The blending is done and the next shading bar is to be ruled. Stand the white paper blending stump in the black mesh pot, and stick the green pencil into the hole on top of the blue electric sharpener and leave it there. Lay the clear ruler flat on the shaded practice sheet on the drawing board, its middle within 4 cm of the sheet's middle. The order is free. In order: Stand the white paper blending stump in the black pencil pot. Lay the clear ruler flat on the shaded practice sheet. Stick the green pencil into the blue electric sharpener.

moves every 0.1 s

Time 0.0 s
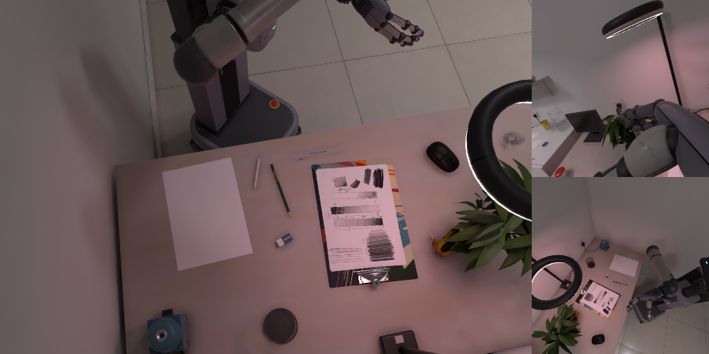C571 R569653386593533515514505401081t513490603i518589604m503590605r489590602e465665366

R501500501
Rm500499500
Ri498500500m500484499r500491501
Ri496500500m500463488r500464495
R500499502i496500500m501453468r502446473
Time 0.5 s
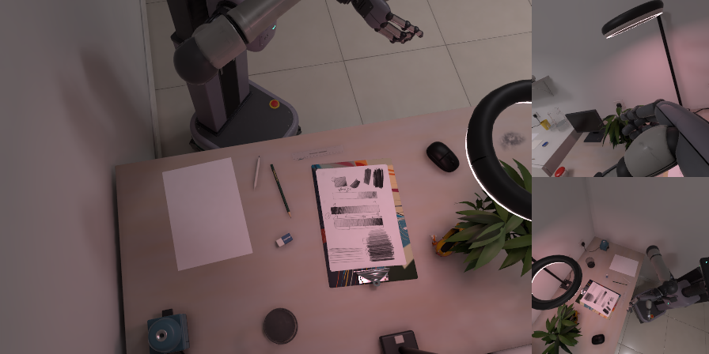C571 R569653386593533515514505401073t513490603i515589604m503562599r489566601e465665366

Ri497500500m502464463r502456456
Rm501484473r502480460
Rm501496488
Rm500498494
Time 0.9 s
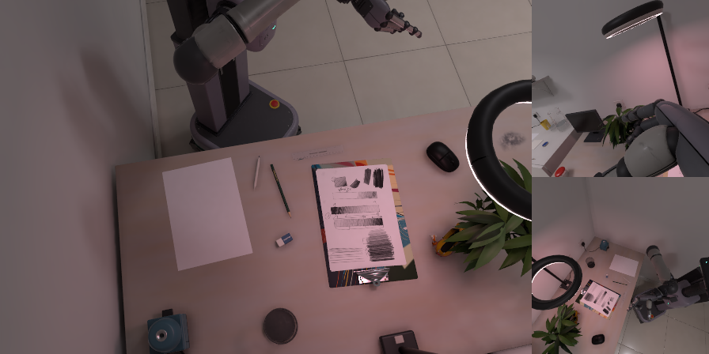C571 R569653386593533515514505401061t513490603i513589604m505537566r491534557e465665366

Rm500500496r500500497
R501502501m500500497r500500499
R503511499502502503500
R505528495506505506500e502499501
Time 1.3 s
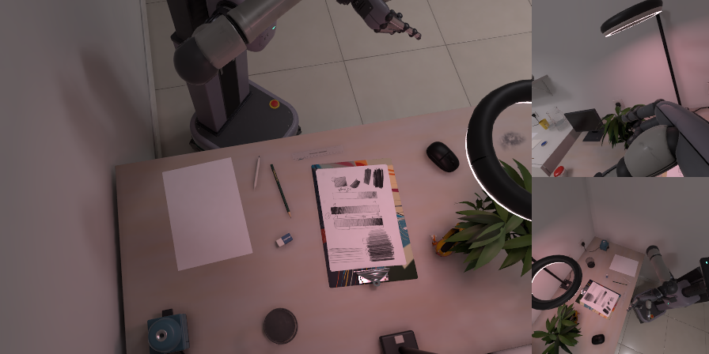C571 R569655385593534514513507401061t513489603i513589604m505537563r491534556e465665366

R506549489511509511500e503497502
R504571483516515515500e504496503
R497590477520521519500e506496504
R486605471522528522500e507495505
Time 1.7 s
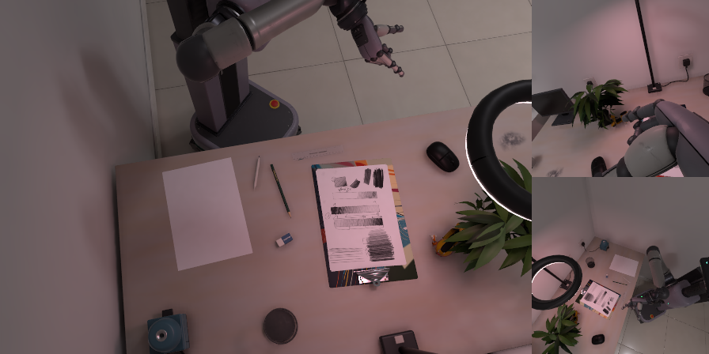C571 R569680379588547506493525404061t513489603i513589604m505537563r491534556e466664367

R470615466522535525500e508495505
R451618463521542526500e508494506
R431615463519548527500e507494506
R414604466515552527500e507494507
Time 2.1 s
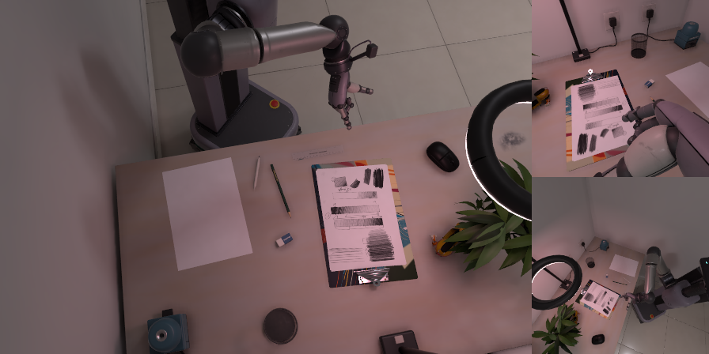C571 R552719366568571483442537427061t513489603i513589604m505537563r491534556e468662368

R401589471510554526500e506494507
R395572479505554525500e505494507
R396554487501552524500e505494506
R403538495498547522500e505495506
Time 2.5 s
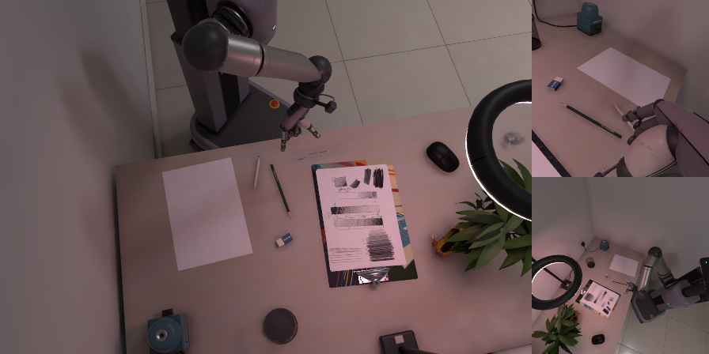C571 R517743358527587459405519477061t513489603i513589604m505537563r491534556e470660370

R416523500496540520500e504496505
R433513504496531516500e503497504
R453507505496522512500e503498503
R473503504498513507500
